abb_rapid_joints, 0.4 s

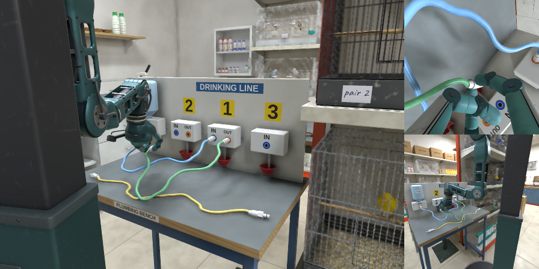R joints 1 -6 111 6 -101 5, 448 12 952, 69 3 -72, 72 -12 68, 22, tips 0 30 107, 12 7 151, -12 7 151. Torso joints 845. Base. Camera -443 -371 1236, 95 21 -24, 21 -98 -2
MoveAbsJ [0.6,-6.3,110.7,5.6,-100.7,4.6], vmax, fine, tool0;
g_MoveTo 22.1;
Set_thumb [0.0,29.8,106.7];
Set_index [12.4,7.2,151.3];
Set_middle [-12.1,7.0,151.2];
Set_torso [845.0];
Set_base [0.0,0.0,0.0];

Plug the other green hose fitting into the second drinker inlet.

MoveAbsJ [-2.3,3.0,105.5,-0.4,-104.6,20.0], vmax, fine, tool0;
g_MoveTo 7.4;
Set_thumb [0.0,29.7,106.7];
Set_index [-9.1,-5.6,136.5];
Set_middle [9.2,-5.6,136.8];
Set_base [-0.1,0.0,0.0];
